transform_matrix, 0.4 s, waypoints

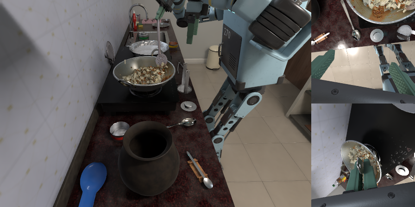R 483 -140 1224, 46 46 -76, -60 -47 -65, 5. L 361 257 1242, 0 1 -100, -35 -93 -1, 108. Base. Camera 520 945 1453, -1 -78 -62, -100 2 -1
right matrix: 0.659 -0.597 0.458 0.483 -0.750 -0.474 0.461 -0.140 -0.057 -0.647 -0.760 1.224; gripper: 0.005
left matrix: 0.935 -0.355 -0.003 0.361 -0.355 -0.935 0.008 0.257 -0.006 -0.007 -1.000 1.242; gripper: 0.108
base: 0.000 0.000 0.000

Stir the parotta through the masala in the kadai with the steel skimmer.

right matrix: 0.488 -0.784 0.383 0.466 -0.832 -0.286 0.475 -0.169 -0.263 -0.551 -0.792 1.196; gripper: 0.000
left matrix: 0.935 -0.355 -0.003 0.361 -0.355 -0.935 0.009 0.257 -0.006 -0.007 -1.000 1.241
